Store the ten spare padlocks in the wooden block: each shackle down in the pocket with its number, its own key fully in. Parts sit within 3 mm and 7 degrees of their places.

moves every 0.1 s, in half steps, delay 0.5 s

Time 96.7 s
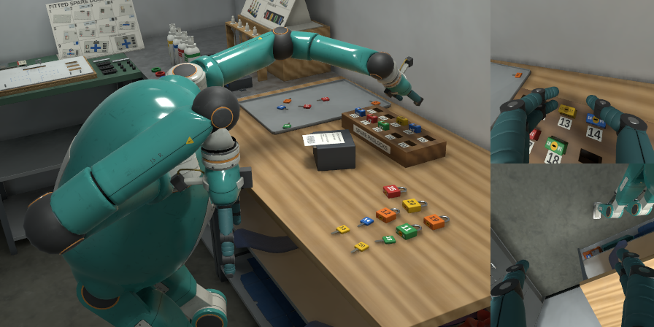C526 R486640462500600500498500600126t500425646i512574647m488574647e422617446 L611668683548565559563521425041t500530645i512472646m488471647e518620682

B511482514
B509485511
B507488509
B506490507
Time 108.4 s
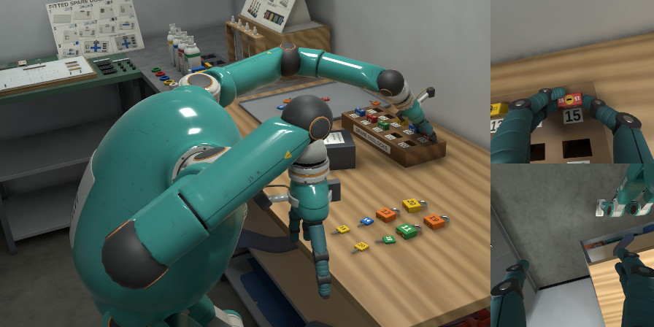C526 R516640447500600500485500599126t500425646i512574647m488574647e454616423 L620685657555579528524518405028t500522645i512482645m488473647e521628670

hold
hold
L500500500
hold
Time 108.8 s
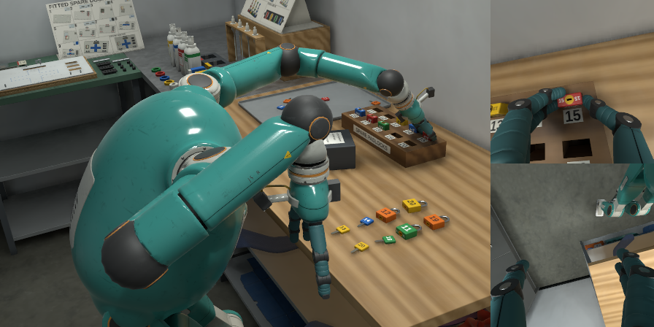C526 R516640447500600500485500599126t500425646i512574647m488574647e454616423 L620685657555578528524517405028t500523645i512482645m488473647e520628670

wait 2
Lt500496499m500507498
Lt500499500m500502500
Lt500501500i500499500m500499500
Lt500503500i500497500m500498500
Lt500504500i500496500m500497500
Lt500505500i500496500m500497500
Li500497500
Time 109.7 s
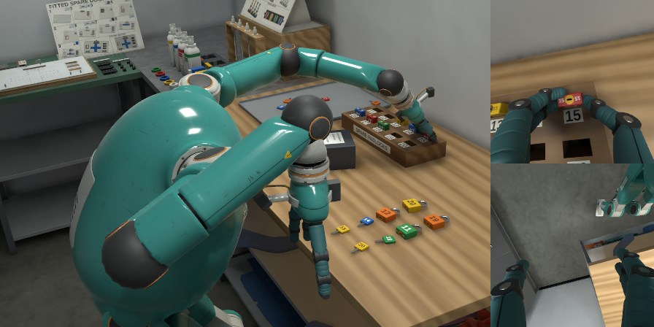C526 R516640447500600500485500599126t500425646i512574647m488574647e454616423 L620685657555578528524517405028t500523645i512482645m488473647e520628670

Lt500504500m500501500
hold
L499500498
L496496497
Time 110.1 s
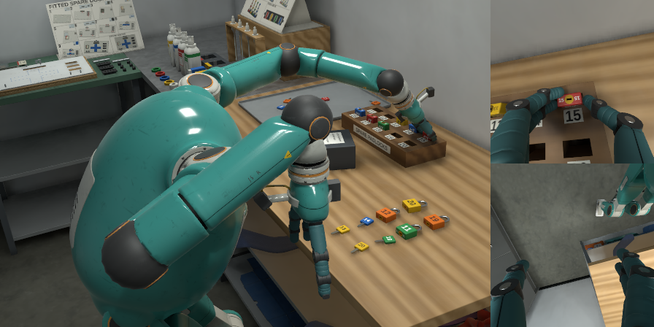C526 R516640447500600500485500599126t500425646i512574647m488574647e454616423 L620685657555578528524517405034t500526645i512479645m488470647e520628670

L494484496498496501500t500502501
L490472489494490501500t500503501i500495501m500499500
L483470473482478500500i500494501
L475476456471462498500i500494501
L466486441460444499500i500496501
